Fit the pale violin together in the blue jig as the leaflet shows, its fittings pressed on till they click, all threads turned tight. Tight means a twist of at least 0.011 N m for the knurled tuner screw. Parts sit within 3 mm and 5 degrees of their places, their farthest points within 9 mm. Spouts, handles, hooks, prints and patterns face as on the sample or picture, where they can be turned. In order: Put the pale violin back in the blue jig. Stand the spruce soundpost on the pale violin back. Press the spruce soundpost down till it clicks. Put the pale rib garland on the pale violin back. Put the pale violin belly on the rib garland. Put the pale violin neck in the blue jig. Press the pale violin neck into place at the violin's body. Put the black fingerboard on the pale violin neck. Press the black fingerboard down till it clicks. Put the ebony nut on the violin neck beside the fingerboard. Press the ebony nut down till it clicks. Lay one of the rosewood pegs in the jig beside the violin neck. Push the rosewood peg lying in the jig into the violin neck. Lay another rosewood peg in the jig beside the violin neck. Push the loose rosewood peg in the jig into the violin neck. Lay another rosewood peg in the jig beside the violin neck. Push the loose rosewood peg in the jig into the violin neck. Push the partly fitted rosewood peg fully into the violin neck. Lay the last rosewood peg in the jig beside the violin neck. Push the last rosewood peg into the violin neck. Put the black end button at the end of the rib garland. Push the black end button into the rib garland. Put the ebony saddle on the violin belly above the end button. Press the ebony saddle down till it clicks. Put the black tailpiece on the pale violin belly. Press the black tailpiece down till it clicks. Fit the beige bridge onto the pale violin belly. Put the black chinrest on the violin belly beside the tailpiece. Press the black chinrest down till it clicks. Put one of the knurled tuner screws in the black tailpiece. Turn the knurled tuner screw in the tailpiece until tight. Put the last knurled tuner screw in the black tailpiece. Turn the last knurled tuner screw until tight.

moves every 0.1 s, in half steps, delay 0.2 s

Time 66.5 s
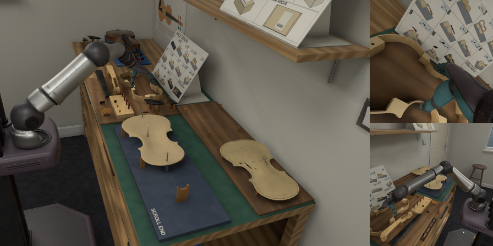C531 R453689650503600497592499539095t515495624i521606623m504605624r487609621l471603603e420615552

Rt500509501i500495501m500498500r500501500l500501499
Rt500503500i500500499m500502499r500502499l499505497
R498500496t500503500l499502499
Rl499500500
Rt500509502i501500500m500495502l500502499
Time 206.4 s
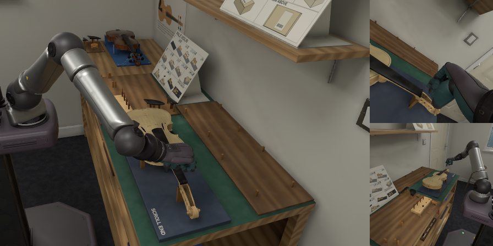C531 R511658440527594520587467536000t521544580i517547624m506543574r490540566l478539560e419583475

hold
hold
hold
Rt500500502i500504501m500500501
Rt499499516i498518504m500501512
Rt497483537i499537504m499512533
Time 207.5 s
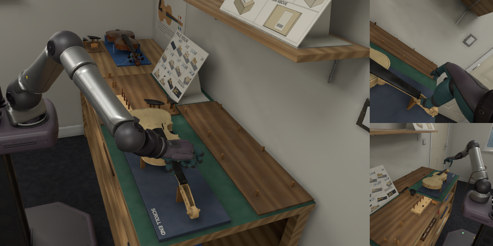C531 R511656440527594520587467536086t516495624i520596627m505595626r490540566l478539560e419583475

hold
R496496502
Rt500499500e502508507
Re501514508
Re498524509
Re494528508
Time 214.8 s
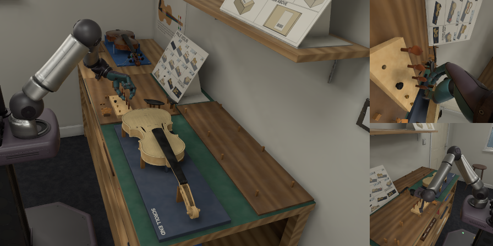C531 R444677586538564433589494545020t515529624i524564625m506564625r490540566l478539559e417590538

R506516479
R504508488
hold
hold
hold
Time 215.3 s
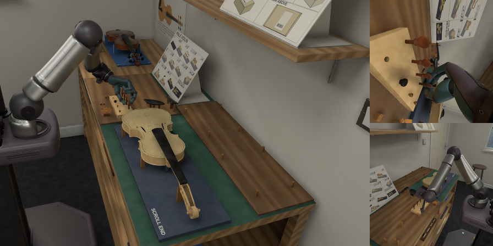C531 R445681583537564433589495545020t515529624i524564625m506564625r490540566l478539559e418591537

Rt500505500i500495500m500496500
hold
Rt500505500i500495500m500496500
Rt500504500i500495500m500496500
Rt500504500i500495500m500496500
Rt500504500i500495500m500496500
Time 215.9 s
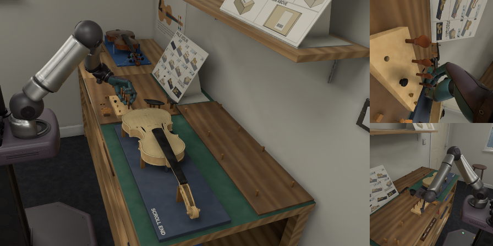C531 R445681583537564433589495545010t515534624i524559625m506559625r490540566l478539559e418591537

Rt500504500i500494500m500496500
Rt500499500i500499500m500495500
Rt500504499i499497499m500499500
Rt501510497i498496498m500498498r500500498l501500499
Rt501516494i498493497m499496497r500500497l501500497
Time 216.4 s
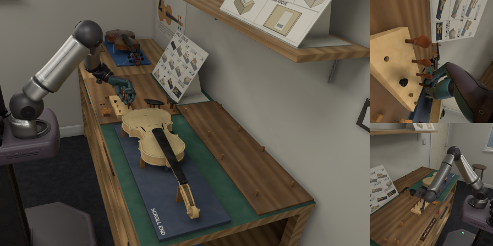C531 R445681583537564433589495545003t515536625i524554626m506554626r490540566l478539559e418591537

Rm499495497r500500497
Rt502514495i498491497m499493497r500500497l501500497
Rr500500497
Rr500500497l501501498
Rm500494497r500500497l500500498
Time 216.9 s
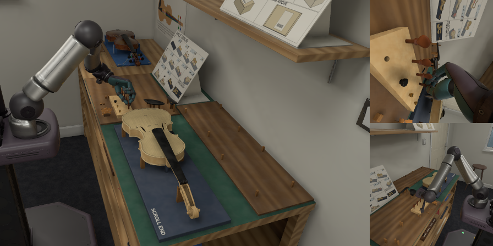C531 R445681583537564433589495545000t515539624i524554626m506555625r490540562l479539556e418591537

hold
Rr500501497l500500498
hold
R500492497e503502497
R500478497r499501499l500501499e498494490
R501460493501502498500e489482478
R504438483504502498500e474466462
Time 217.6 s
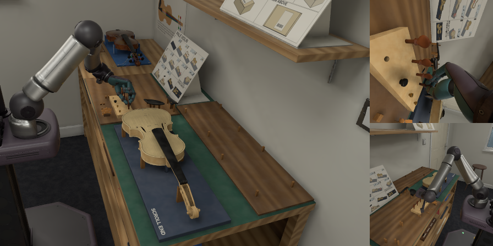C531 R445680583537564433589495544000t515539624i524553626m506554625r490541557l479540552e418591536

R510422462509508495500r500501499l500501499e460450437
R521410435516512493500e441434411
R530406411523518490500e419426394
R533404395527522489500e391422387
R536412385531524487500e365426394
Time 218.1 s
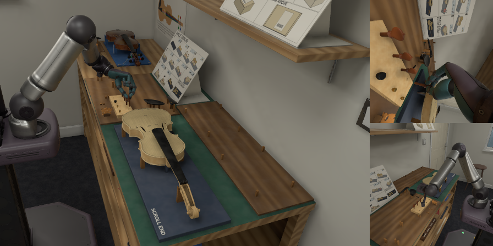C531 R447667577536567435591490540000t515539624i523553626m506554625r490542556l478542551e410580523

R538422376533526485500e337434412
R543438367535526485500e311444445
R545458361535528485500e294460488
R546474357537530483500
R544488356538530484500
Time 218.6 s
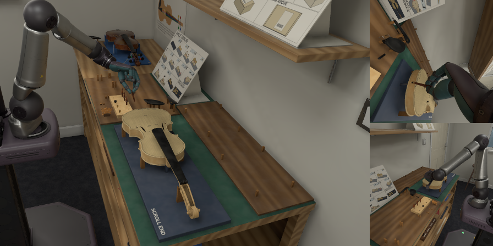C531 R455652554532577445595475520000t515539624i523553626m506554625r490542556l478542551e377567507

R545494354539530483500
R545498354539528483500
R547498353539530483500
R547500353539530483500
R545500354539530483500
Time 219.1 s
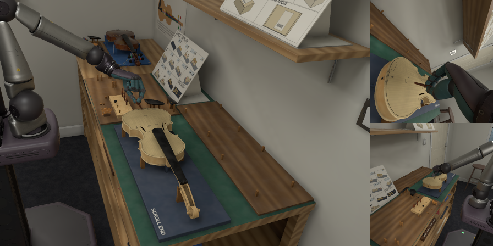C531 R465650526532586460592462493000t515539624i523553626m506554625r490542556l478542551e354567515

R545502354539530483500
R544502353538530484500
R544502353538530484500t501513496r500501500
R544502353538530484500
R545502354539530483500
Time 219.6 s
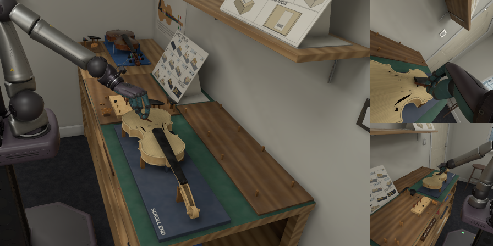C531 R474651498535591478583459463000t515539624i523553626m506554625r490542556l478542551e359567514

R545502354538530482500
R544502353538530482500e559504430
R544502353538530484500
R544502353538530484500
R544504356539530483500
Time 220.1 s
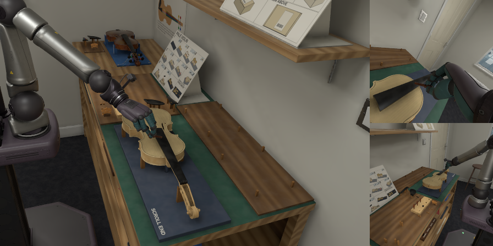C531 R484651469543590494569464437000t515538624i523553626m506554625r490543556l478542551e371567502

R544510356538530482500
R543524360537530483500
R540546368535528485500
R535570380531524487500
R531592394527522489500
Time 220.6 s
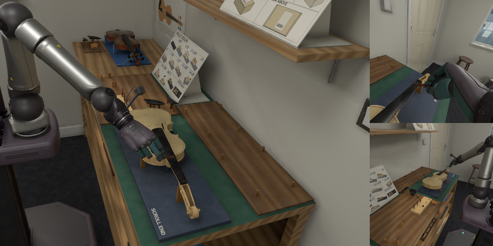C531 R493654441553585508550477417000t515538624i523553626m506554625r490543556l478542551e382572484

R526602410524520489500
R522600428519516489500
R517584444515514491500
R513564459511510493500
R506542474
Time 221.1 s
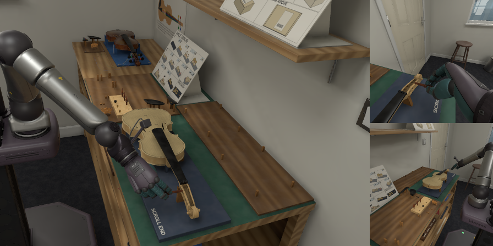C531 R499672422560579515537490408000t515538624i523553626m506554625r490543556l478542551e387588457

R503522487
R501508496501502498500
hold
hold
hold
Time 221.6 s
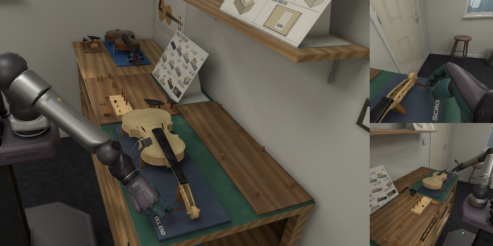C531 R501679418562576516533492406000t515538624i523553626m506554625r490543556l478542551e387593451

hold
hold
R497498503
R496498505
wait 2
R497498503
hold
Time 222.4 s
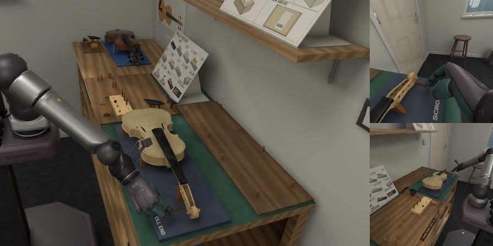C531 R501680418563576516533493406000t515538624i523553626m506554625r490543556l478542551e387593451

hold
hold
R503496503501496498500
R505496504501492498500
R506494505501490496500
R506494505501488496500
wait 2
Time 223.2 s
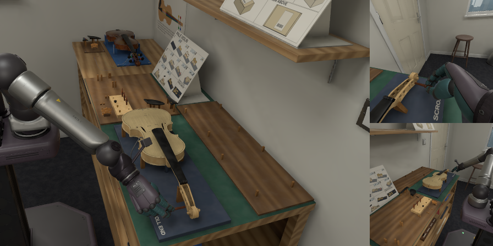C531 R502679419563576519537493407000t515538624i523553626m506554625r490543556l478542551e386595449

hold
hold
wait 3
R500500500
R502500501498500499500
R503500503
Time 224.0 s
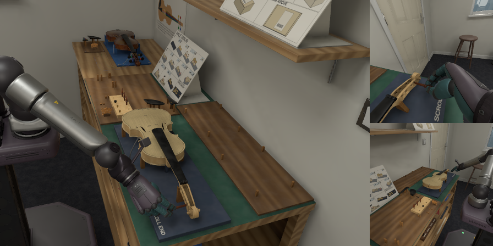C531 R502679419563575521539493408000t515538624i523553626m506554625r490543556l478542551e385595448

R503498503
R502498504
R502498504
R502498504
R502496504
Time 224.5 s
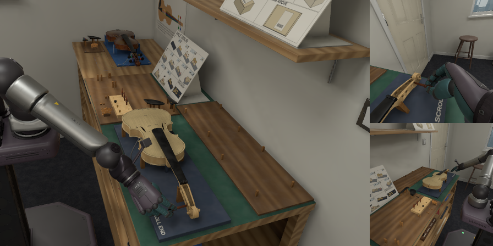C531 R503679419563575521539492408000t515538624i523553626m506554625r490543556l478542551e385596448

hold
R502498501
R502498501
R503498503
hold
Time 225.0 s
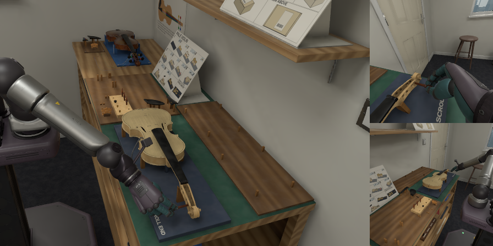C531 R504679419563575520539492408000t515538624i523553626m506554625r490543556l478542551e386596448

R502498504
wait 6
R497498503
hold
Rt503514495i499493497
R500498503494500498500
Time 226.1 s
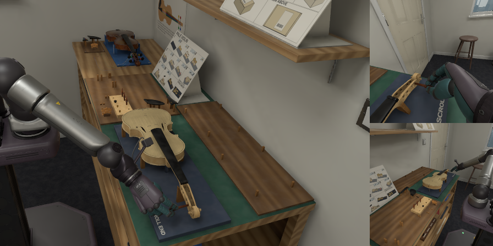C531 R504679419563575520539492408000t514538624i523552626m506554625r490543556l478542551e386596448

R500498503491500498500
R502500504502500501500
R503500503513500506500
R505500504510500503500
R505496504500500500500
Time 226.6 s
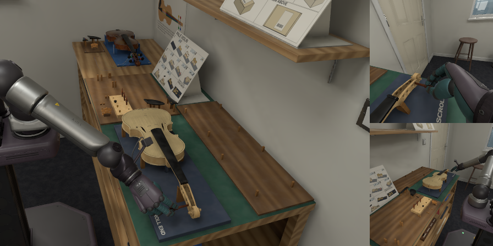C531 R504679419564575519539490409000t514539624i524552625m506554625r490543556l478542551e385597447

R503496503495500496500t504513495i498495498m500493496
hold
Rt504512496i499498499m499491496
hold
R500498503
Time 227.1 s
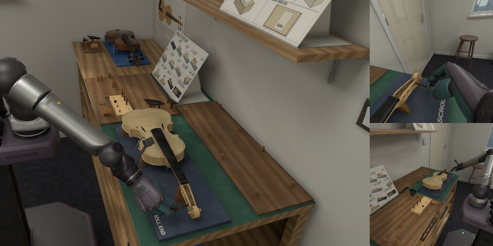C531 R504679420563575521539492408000t515540624i523550624m507555625r490543556l478542551e386596448

hold
hold
R502500501t501509497i499496499m500491495
R502502501
hold
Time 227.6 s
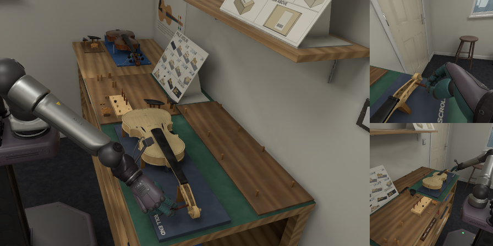C531 R504679420563575520539492408000t516541624i523550624m505555626r490543556l478542551e386596448

R503502503
hold
hold
R503500503
hold
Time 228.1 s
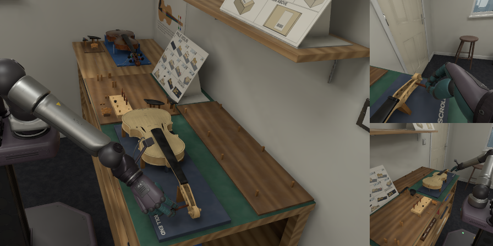C531 R505679419563575520539492408000t515541624i523548624m506555625r490543556l478542551e387597447

hold
hold
hold
Rt501505498i500498499m500495498
R500498503t501500500i500499500m500499500
Rt500498500i500502500m500502500
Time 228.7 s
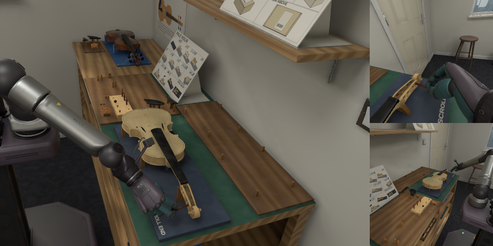C531 R505679419563575520539492408000t515540624i523548624m506555625r490543556l478542551e387597448

R497496503t500496500i500505500m500504500
R490490500t501490500i501517502m500511500r500499502l500499501
R483478496t501497501i500506501m500502500r500500503
R477456494499500502500t500489500i500513500m500510499r500500504l501498505
R477440494496496502500t500479500i500521499m500519499r500499503
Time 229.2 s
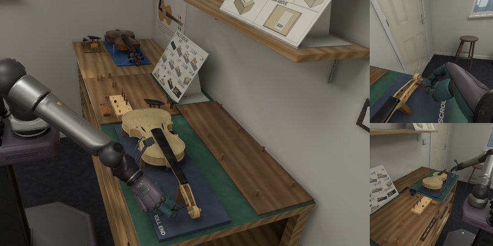C531 R504678419563575521539492408014t515532624i524560626m506563626r490542558l478541552e386596448

R485444496492484504500t500468500i500533500m500529500r500499502l500499503
R497460500487470507500t501468500i500532500m500533500r500497504l500500502
R507478501482462509500t500478499m500522500r500499505
R512488504478458511500i500509499r500499503l501500502
R512496504478456511500i500504499r500500502e525504510
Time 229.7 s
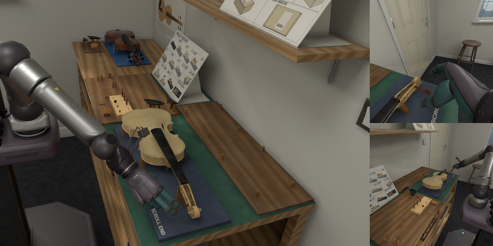C531 R502669419558578524551488415091t515494625i524599626m506601626r490540564l478539557e389587459

R512498504478454511500l500500502e521510499
R512502504478454511500
R512502504478454511500i500501500
R511502506478456511500
R512500507478456511500
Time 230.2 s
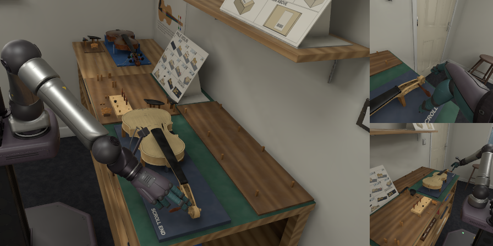C531 R504670419544586527575482437096t515491624i524603625m506603625r490540566l478539559e394588460

R512500507478456511500
R512500507478454511500
R512500507478454511500
R512502507478454511500
R512500507478456511500e540524501
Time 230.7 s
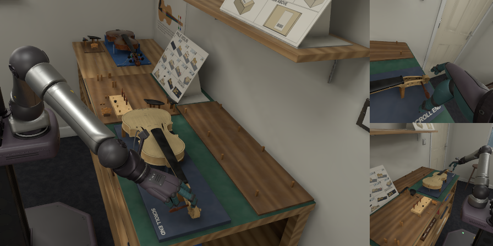C531 R507670421528593525592481466096t515491624i524603625m506603625r490540566l478539559e399592459

R512500507478456511500e545524508
R512500507478456511500e550524512
R512502507478454511500e551528513
R512502507478454511500e551530513
R512502510478454511500e551532516
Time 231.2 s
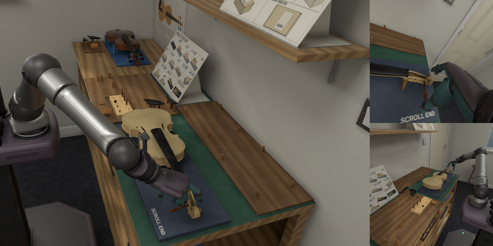C531 R509671421514597517599486499096t515491624i524603625m506603625r490540566l478539559e408597460

R512500510477456510500e550534515
R512500510478456511500e551538516
R511500509480460509500e546536514
R508500509482464509500e540534511
R505500507488476506500e528524507
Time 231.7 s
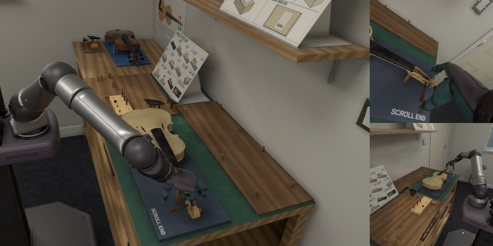C531 R511672422503600505595495530096t515491624i524603625m506603625r490540566l478539559e418603463

hold
hold
hold
R497498500
hold
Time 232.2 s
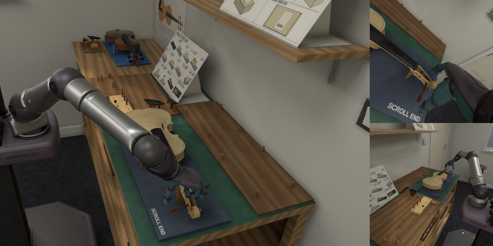C531 R512672423500600500592500540096t515491624i524603625m506603625r490540566l478539559e421606464

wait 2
R497504500501500498500t500502501i500498501
R496512502t500506501i500496501m500497500r500500499
R494520501501500496500t500501500i500498500m501500500r500501500
R494524501502500494500t500504501i500498500m500498500r500500499
R493526499502500494500t500506502i500498501m500497501r500500497l501500497
R494526498502500494500t500497499i500501500m500499500r500500501l501500500
R494526498502500494500t500496499
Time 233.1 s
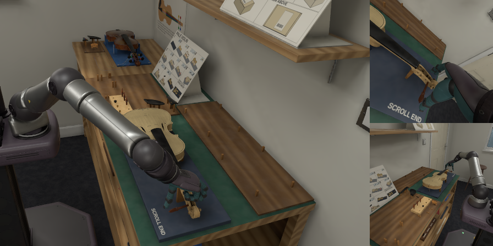C531 R512675423502600501591497540090t515495625i524600626m506601625r490540565l478539559e421606463

R496522499502500494500l500500502
R497514500
R496508502
Ri501504498
Ri501504498
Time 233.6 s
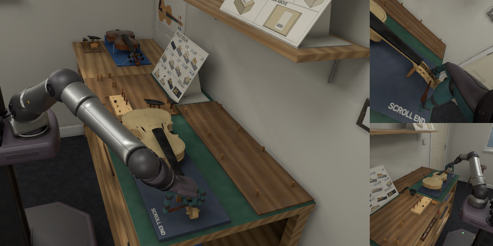C531 R512680422506600503591493540092t515493624i523598627m506601625r490540566l479539560e420607462

Ri501504498
Ri501504497
Ri501500498
Ri500501498
Ri500501500
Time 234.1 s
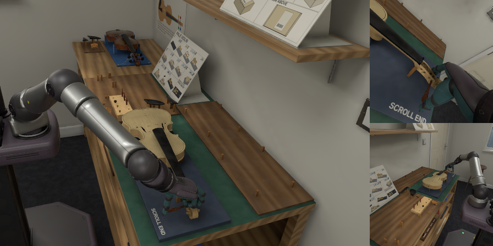C531 R511680422506600503591493540093t515493624i524601625m506601625r490540566l479539560e420607462

Ri499498502
Rt500502500i500496501
R494498501t500504501i500494501m500498500r500500499l500500499
R493498499501502498500t500503500i500497500m500496500l501500500
R492498501t500503500i500500501m500498500l500500499
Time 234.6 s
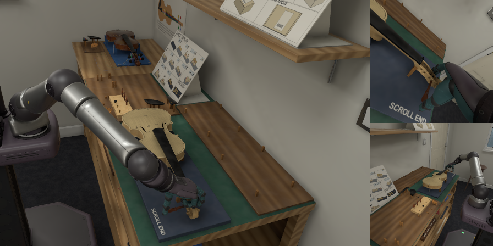C531 R511680422506600503591493540089t515495625i524597626m506600625r490540566l479539559e420607462

R492498501t500506501i500498500m500497500r500500497l500500498
Rl500500497
Rt501505501i500496500m500497500r500500497
Rr500500497l501501498
Rt500503500m500499500r500500497l501501498
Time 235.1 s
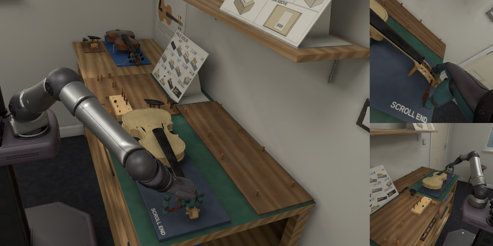C531 R510680422507600503592493539083t515499626i524597625m506596625r490540563l479539557e419606462

R497498500500500497500t500503500i500496501m500498500r500500497l500500498
Rt500504500r500501498l500500498
Rt500504500i500495501r499501498l500501498
R497498500500500500500t500505500m500498500
Rr499501499l500501499
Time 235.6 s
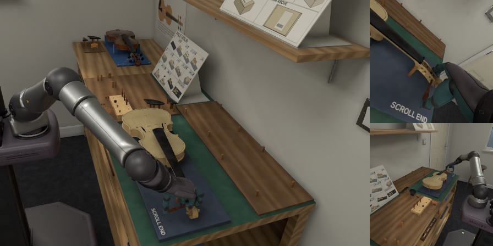C531 R510680422507600503592492539082t515499625i524597626m506596625r490541559l479541553e419606462

Rr500501499
Rr500501499
Rt499505501
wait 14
Rt500504500
hold
hold
hold
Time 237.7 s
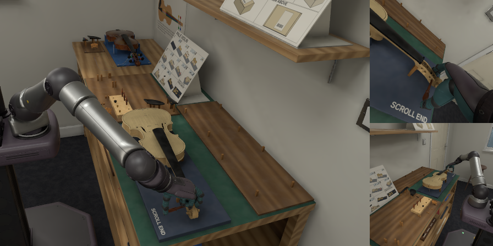C531 R510680422507600503592492539082t515499625i524596626m506596625r490542557l478541552e419606462

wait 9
Rt501505501
hold
hold
hold
hold
hold
Rt500504500
hold
hold
hold
hold
hold
Rt499505501
hold
hold
R497496503494500498500
R496496505488500498500
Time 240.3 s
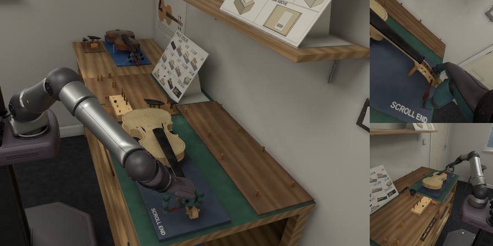C531 R510680422507600503592492539082t515499625i524596626m506596625r490542557l478541552e419606462

R498496506484500497500t500504501
R498494506480500497500
R499496507477500497500
R499496507477500497500t500505500
R499496507477500497500
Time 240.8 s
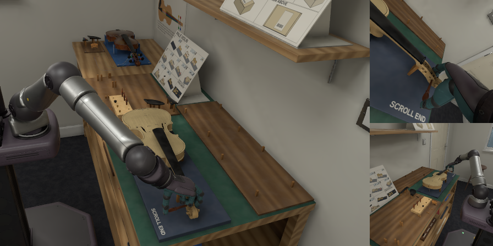C531 R511680423509599493592495539082t515499625i524596626m506596625r490542557l478541552e418601466

R499496507477500497500e491474521
R498496506478500498500t500506501i500496500m500498500
R498496506481500498500t500507501
R499496504487500497500
hold
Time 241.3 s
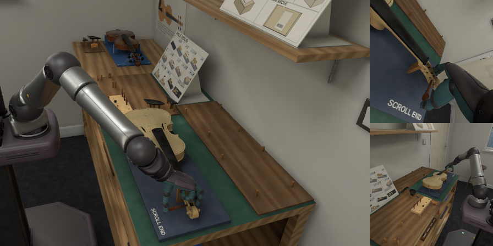C531 R511680423510597478592500540081t515499625i524595625m506595625r490542557l478541552e417596470

hold
Ri500496501
hold
Rt501506501
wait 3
Rt500506500
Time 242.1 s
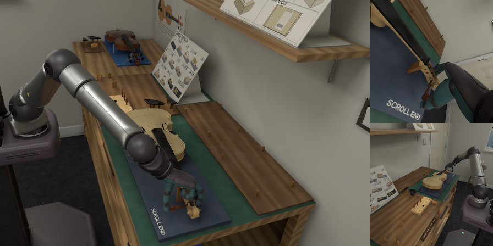C531 R511679423511596475592500539081t515499625i524595626m506595625r490542557l478541552e416595471

hold
Rt500509501i500495501m500497500
Rt500517501i499490501m500492500
Rt500526500i499486501m500488499
Rt501540496i499479500m500481498
R499498502t503551492i499474500m499477497r500501499l500500499
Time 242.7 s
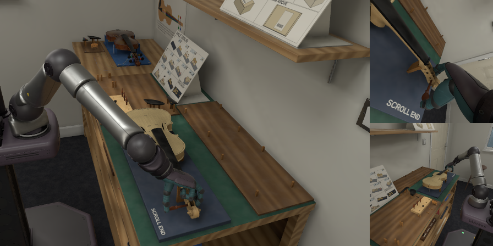C531 R511679423511596475592500539079t515500625i524594626m506594625r490542557l478541552e416595471

Rt503546492i499476499
Rt500483499i500504499m500504500r500498509l501498508
Rt500480498m501505500l501498508
Rt500478497i500505498m501505500
Rt500492499i500502499
